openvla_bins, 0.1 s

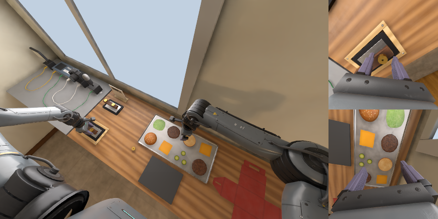R 118 132 679, -5 43 90, 14 -89 43, 94. L -564 155 842, 0 48 87, 18 86 -48, 50. Base. Camera 908, 0 -48 -88

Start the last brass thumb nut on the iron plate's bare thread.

128 128 128 128 128 128 255 137 128 122 128 118 111 136 128 128 128
